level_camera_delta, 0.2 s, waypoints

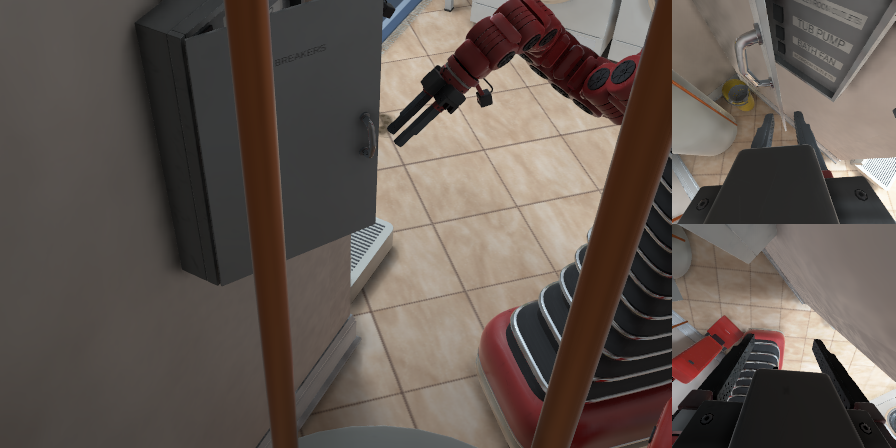R 18 1126 1515, 0 100 0, -26 0 96, 80. L 107 1074 1285, -69 70 -21, -30 0 95, 27. Camera 2294, 0 71 70, 100 1 0

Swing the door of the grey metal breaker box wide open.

R500500500500500500500 L457504533500476499500
